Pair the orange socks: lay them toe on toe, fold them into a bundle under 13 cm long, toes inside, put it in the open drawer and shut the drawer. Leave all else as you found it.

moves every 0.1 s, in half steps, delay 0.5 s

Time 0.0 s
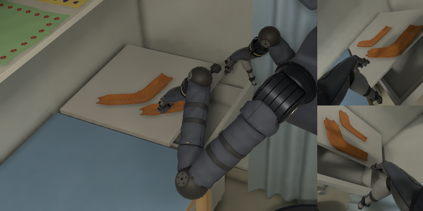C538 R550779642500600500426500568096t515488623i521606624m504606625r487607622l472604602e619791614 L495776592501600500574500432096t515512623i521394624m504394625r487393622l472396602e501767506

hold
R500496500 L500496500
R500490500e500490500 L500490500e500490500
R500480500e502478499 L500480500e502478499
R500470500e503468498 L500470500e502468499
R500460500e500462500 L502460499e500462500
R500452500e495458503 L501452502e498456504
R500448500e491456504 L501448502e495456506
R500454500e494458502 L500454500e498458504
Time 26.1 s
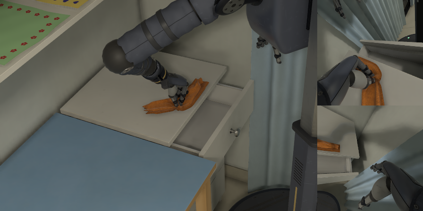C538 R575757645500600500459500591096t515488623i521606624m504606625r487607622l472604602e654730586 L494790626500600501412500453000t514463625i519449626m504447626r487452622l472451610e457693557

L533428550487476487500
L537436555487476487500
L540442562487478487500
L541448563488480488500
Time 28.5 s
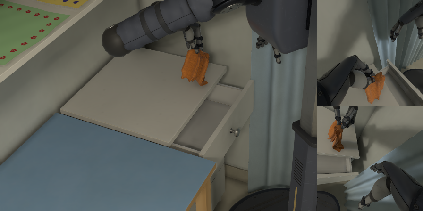C538 R575757645500600500459500591096t515488623i521606624m504606625r487607622l472604602e654730586 L514754655528594481442500419000t514461625i521448626m503447626r487452622l472451610e456691575

L474544463
L466542449500502500500
L458536439502504501500
L455534432504508505500
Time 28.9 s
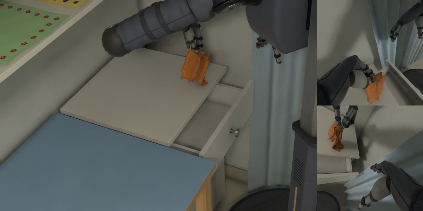C538 R575757645500600500459500591096t515488623i521606624m504606625r487607622l472604602e654730586 L514755655528594480442500419000t514461625i521448626m503447626r487452622l472451610e456691575

L456534431507514507500
L456536433511520509500
L456540433513524513500
L460546436516530517500
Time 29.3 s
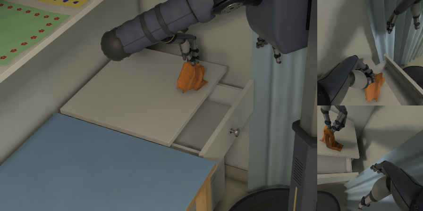C538 R575757645500600500459500591096t515488623i521606624m504606625r487607622l472604602e654730586 L509763647528594480441500419000t514461625i521448626m503447626r487452622l472451610e455691569

L464548440518532516500
L468548448518532516500
L473544456517530515500
L480534467512524512500i498523489
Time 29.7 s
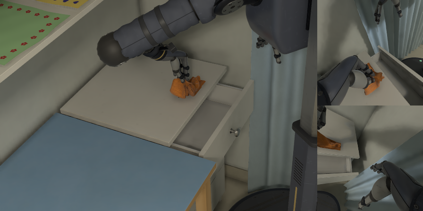C538 R575757645500600500459500591096t515488623i521606624m504606625r487607622l472604602e654730586 L499771633521596483434502425000t514461625i521448626m503447626r487452622l472451610e454688557

L487524478508516510500
L495512490504508505500
hold
L500500500
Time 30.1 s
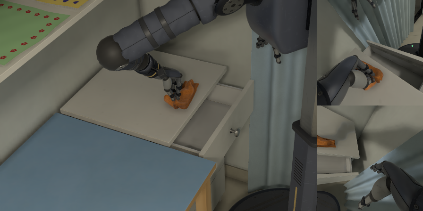C538 R575757645500600500459500591096t515488623i521606624m504606625r487607622l472604602e654730586 L490781621507600493419502442000t514461625i521447626m503447626r487452622l472451610e455686551

L500500500500500500500
hold
hold
hold
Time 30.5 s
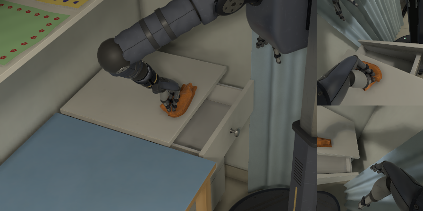C538 R575757645500600500459500591096t515488623i521606624m504606625r487607622l472604602e654730586 L486787616500600500412500453000t515460625i522447626m503447626r487453622l472451610e456687549

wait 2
Lt505466482i497522490m502510495l500499500
L500498500t503482492i498509496m501500498r499491501l498492501
L500496500t501507499i499490500m501486500r499479501l498480501
Lt500522500i500482500m500480500r500476501l500475500
L500496500t500526500i500479498m501484499r501485499l502480499
L501492503t500519501m500489500r501492499l503492499
L501474503500498500500t500506500i500494499r501495499l501496499
L505458508500492500500m500498500
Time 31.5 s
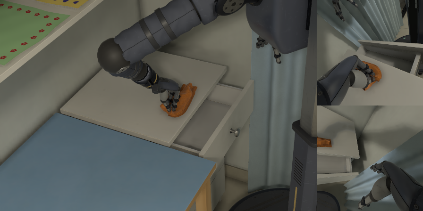C538 R575757645500600500459500591096t515488623i521606624m504606625r487607622l472604602e654730586 L486787615500600500412500453000t515459624i521446627m504446626r487451622l472449610e456687549

L518462525500472500500
L531478542500452500500
L535490547500446500500
L534494544500450500500
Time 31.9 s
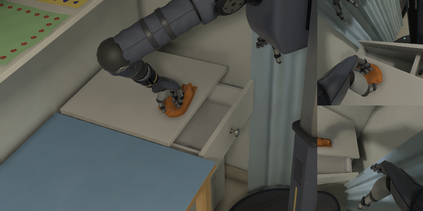C538 R575757645500600500459500591096t515488623i521606624m504606625r487607622l472604602e654730586 L487786616500600500412500453041t515482624i521426625m504426625r487428622l472424610e455686548

L524496533503464499500
L511498516
L502500504500496500500
hold
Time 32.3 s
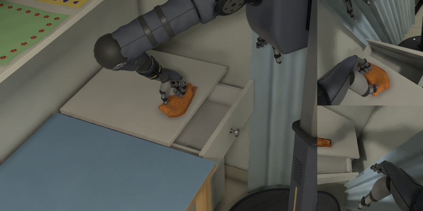C538 R575757645500600500459500591096t515488623i521606624m504606625r487607622l472604602e654730586 L490779621500600499423499437043t515482624i521424625m504425625r488425622l472422609e454682547

hold
hold
L503520502500490500500
L505538508500482500500
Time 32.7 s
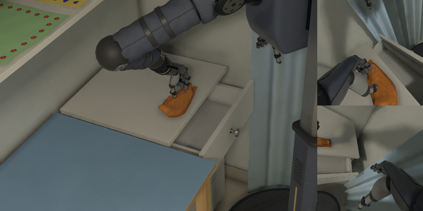C538 R575757645500600500459500591096t515488623i521606624m504606625r487607622l472604602e654730586 L495778628500600500441500419043t515482624i521424625m504425625r488425622l472422609e455685548

L505540508500486500500
L502532504
L502526501500498500500
L500522500
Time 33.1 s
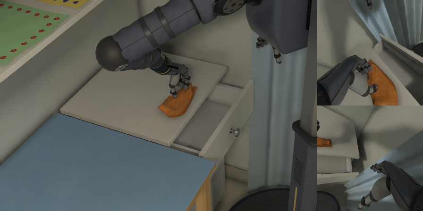C538 R575757645500600500459500591096t515488623i521606624m504606625r487607622l472604602e654730586 L495778628500600500442500418043t515482624i521424625m504425625r488425622l472422609e455685548

L500520500
L500520500
L500512500
hold
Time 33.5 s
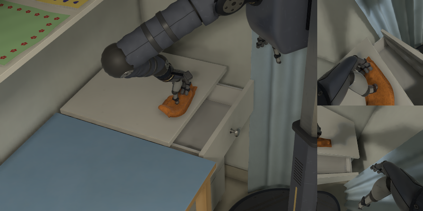C538 R575757645500600500459500591096t515488623i521606624m504606625r487607622l472604602e654730586 L496786629500600500449500414043t515482624i521424625m504425625r488425622l472422609e458691549

hold
Lm500499501
Lt501496501i500504501m500503501r500504500l500504500
Lt500495500i500504500m500504500r500505500l500505500
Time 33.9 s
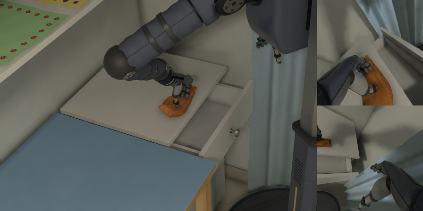C538 R575757645500600500459500591096t515488623i521606624m504606625r487607622l472604602e654730586 L496790629501600500450500413043t515482624i521425625m504425625r488425622l472422609e459694550

Li500505500m500505500r500505500l500505500
Lt500494500i500506500m500505500r500505500l500505500
Lm500504500r500505500l500505500
Li500506500m500504500r500505500l500505500
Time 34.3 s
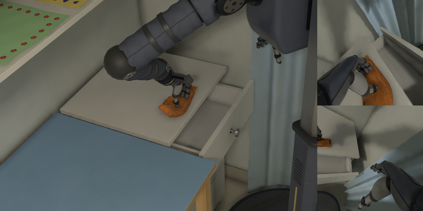C538 R575757645500600500459500591096t515488623i521606624m504606625r487607622l472604602e654730586 L496790629500600500450500413042t515482624i521425625m504425625r488425622l472422609e459694550

Lt500494500i500507500m500504501r500505500l500505500
Lt500493500i500507500m500504501r500505500l500505500
Li500507499m500505500r500505500l500505500
Lt501492499i500507499m500506499r500505500l500505500
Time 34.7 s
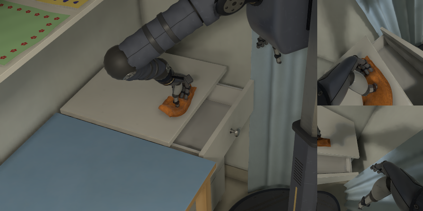C538 R575757645500600500459500591096t515488623i521606624m504606625r487607622l472604602e654730586 L496790629500600500450500413034t515480625i521431626m504431625r488431622l472429609e459694550

Lt501497500i500506500m500506500r500505500l500505500
Lt501498499m500505500r500505500l500505500
Li500505500m500505500r500506500l501505500
Li500506500m500505500r500506500l501505500
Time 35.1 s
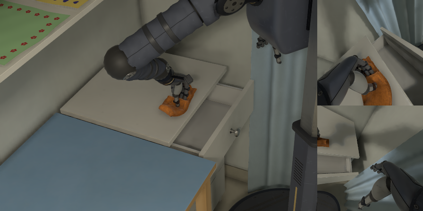C538 R575757645500600500459500591096t515488623i521606624m504606625r487607622l472604602e654730586 L496789629500600500450500413027t514478625i521437626m504435626r488437622l472435609e459694550

Li500506499m500505500r500506500l500505500
Li500506499m500505500r500506499l500505500
L502510497500500500500m500505500l500505500
Lm500505500
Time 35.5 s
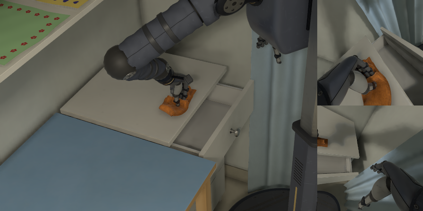C538 R575757645500600500459500591096t515488623i521606624m504606625r487607622l472604602e654730586 L496789629500600500450500413018t514476625i521444626m504442625r488443622l472441609e459694550

Lt501491499i499502499m500501499r500502500
Lt503476494i498509496m500504497l500501500
Lt504464488i498516493m500508496
Lt505463485i498518491m501509495
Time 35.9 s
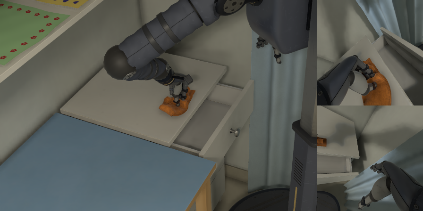C538 R575757645500600500459500591096t515488623i521606624m504606625r487607622l472604602e654730586 L496790629500600500450500414012t514476624i521451625m504448625r488450622l472447609e459694550

L501506498m501510495
L499496497t505464485i498519491m501511495
L501480498
L500454500t505463484m503512494
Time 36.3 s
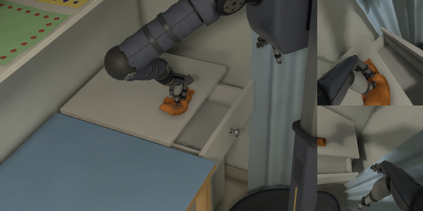C538 R575757645500600500459500591096t515488623i521606624m504606625r487607622l472604602e654730586 L496790629499600500450500413007t514474624i521453624m504450625r488453622l472451609e459694550

L501432498m503511494
L510424492t505462484
L519428484
L531444468
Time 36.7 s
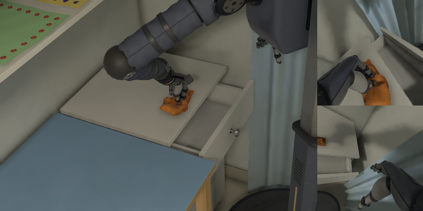C538 R575757645500600500459500591096t515488623i521606624m504606625r487607622l472604602e654730586 L496789629500600500450499413003t514470624i521453625m502452625r488453622l472451609e459694550

L545464453
L557486441
L563500435500498500500
L559506438
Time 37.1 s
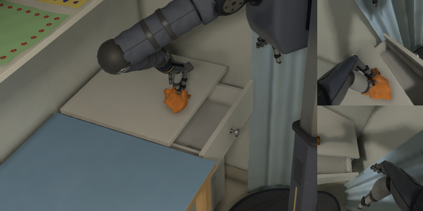C538 R575757645500600500459500591096t515488623i521606624m504606625r487607622l472604602e654730586 L497774628500600500450500413003t515469624i521452625m506451626r488453622l472451609e456686546

L551508447
L537508462
L525504475
L512502488
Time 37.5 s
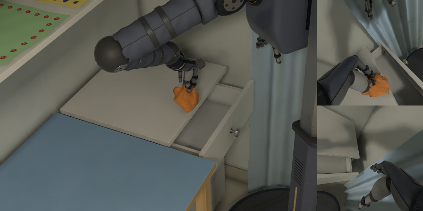C538 R575757645500600500459500591096t515488623i521606624m504606625r487607622l472604602e654730586 L507768617500600500450500413003t515469625i522452625m506451626r488453622l472451609e456680540

hold
hold
hold
hold
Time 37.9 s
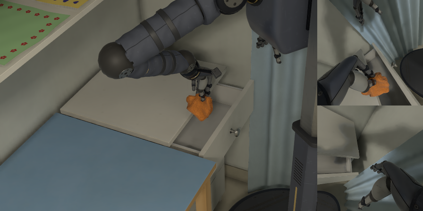C538 R575757645500600500459500591096t515488623i521606624m504606625r487607622l472604602e654730586 L517770607500600500451500413003t515469625i522452625m506451626r488453622l472451609e458681534

hold
hold
hold
hold
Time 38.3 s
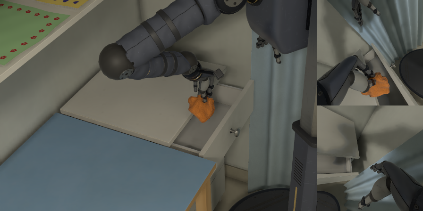C538 R575757645500600500459500591096t515488623i521606624m504606625r487607622l472604602e654730586 L518770606500600500451500413003t515469625i522452625m506451626r488453622l472451609e459682533

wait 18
L501526498
L501556498
L502576501
L500584500
L500590500
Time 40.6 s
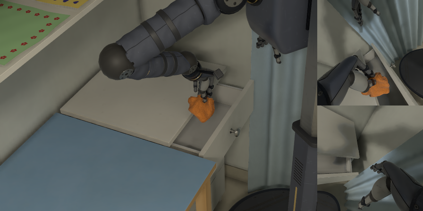C538 R575757645500600500459500591096t515488623i521606624m504606625r487607622l472604602e654730586 L518770606500600500451500413003t515469624i522452625m506451626r488453622l472451609e459682533

L500590500
L502590501
L504586505
L513568524496500502500
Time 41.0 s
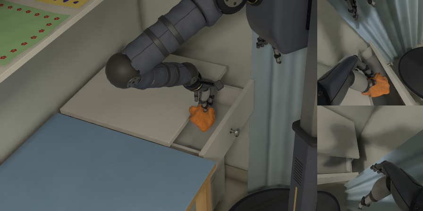C538 R575757645500600500459500591096t515488623i521606624m504606625r487607622l472604602e654730586 L518782606500600500451500413003t515469624i522452625m506451626r488453622l472451609e462689533

L524548545491500504500
L532532559489500507500
L534524563486500508500
L535524561484500511500
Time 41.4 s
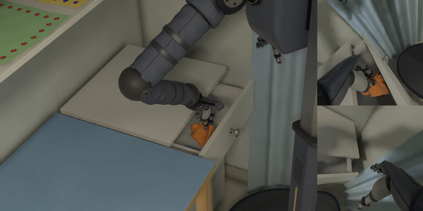C538 R575757645500600500459500591096t515488623i521606624m504606625r487607622l472604602e654730586 L518802606500600500451500413003t515469624i522452625m506451626r488453622l472451609e469701535

L534526563481500512500
L533528558481500512500t504463483
L530528554481500512500
L526528546482500510500
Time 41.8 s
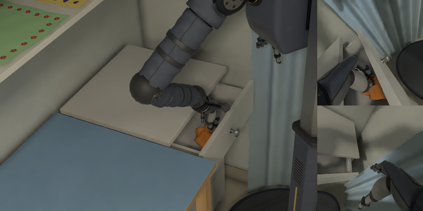C538 R575757645500600500459500591096t515488623i521606624m504606625r487607622l472604602e654730586 L523812615496600493451492413003t515469625i522452625m506451626r488453622l472451609e474713546

L521524539485500509500
L511514523490500505500
hold
hold
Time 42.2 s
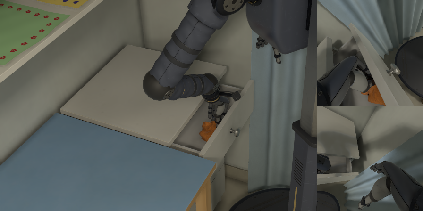C538 R575757645500600500459500591096t515488623i521606624m504606625r487607622l472604602e654730586 L530818626489598481452478415003t515469625i522452625m506451626r488453622l472451609e482722561

hold
Lt503468486i498515493m499509495r499496501l499497501
L500498500t501489496i500494501m498491500r499486502l496485503
Lt500514500i501469503m499473501r498469502l499471502
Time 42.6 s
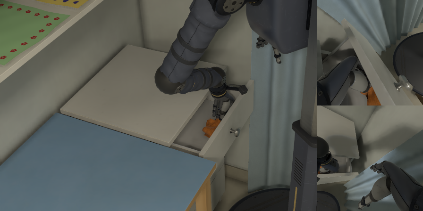C538 R575757645500600500459500591096t515488623i521606624m504606625r487607622l472604602e654730586 L534822634483594470454465418002t515469625i522452625m506451626r488453622l472451609e490727574

L500498500t500525500i501467500m498463500r500465500l501471500
L500496500t500530501i499472499m499472498r501476498l503477497
L500492500504500498500t500515500i499486498m499487498l502487497
L499474497520500491500r501496499
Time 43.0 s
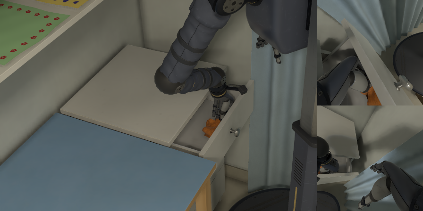C538 R575757645500600500459500591096t515488623i521606624m504606625r487607622l472604602e654730586 L534822634483594470454466418003t515469624i520451625m506451626r487451622l472449610e490727574

L496452491535500481500t500499500l501497499
L491438480540500477500
L484430472534500479500
L477428460522500487500
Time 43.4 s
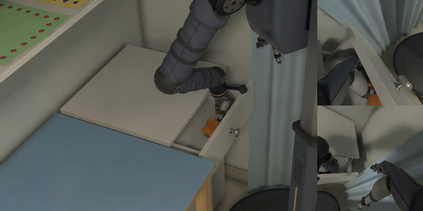C538 R575757645500600500459500591096t515488623i521606624m504606625r487607622l472604602e654730586 L534822634483594470453466418062t515492625i521417626m504414626r487416622l472416610e489727574

L474430451
L472430446501500498500
L471432445
L476436436502494501500
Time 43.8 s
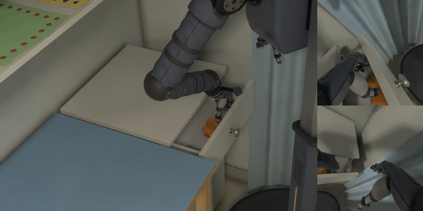C538 R575757645500600500459500591096t515488623i521606624m504606625r487607622l472604602e654730586 L533813633494599490451489414065t515493624i521413626m504413625r487413622l472411609e482723561

L484444430505486503500
L503464429510478506500e524466411
L520486433514470511500e551488409
L529496433516466512500e574498405
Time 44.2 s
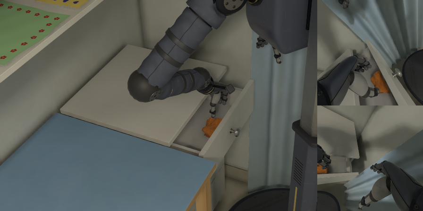C538 R575757645500600500459500591096t515488623i521606624m504606625r487607622l472604602e654730586 L527796622500600500451500413065t515493624i521413626m504413625r487413622l473411609e473712547

L531498434519462511500e602498394
L532500433520460513500
L532502428519460514500e647484397
L533506426517460515500e620482430
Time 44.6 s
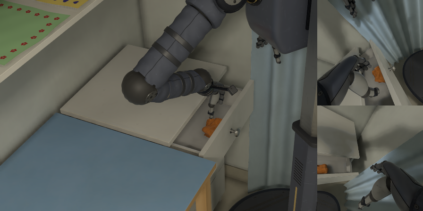C538 R575757645500600500459500591096t515488623i521606624m504606625r487607622l472604602e654730586 L525786610497600504459503409065t515493624i521413626m504413625r487413622l473411609e471701531

L534510429517460515500e582492466
L528524442519460514500e565514490
L521554461520462512500e571542510
L515580479517466510500
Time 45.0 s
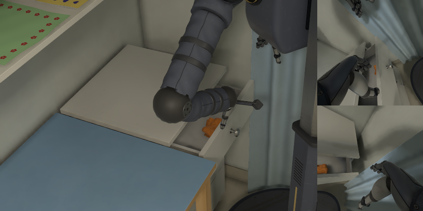C538 R575757645500600500459500591096t515488623i521606624m504606625r487607622l472604602e654730586 L531785594485597517488515402065t515493624i521413626m504413625r487413622l473411609e492700509

L510590492514472508500
L505586499512478507500
L500572500507482507500
L500548500502488504500
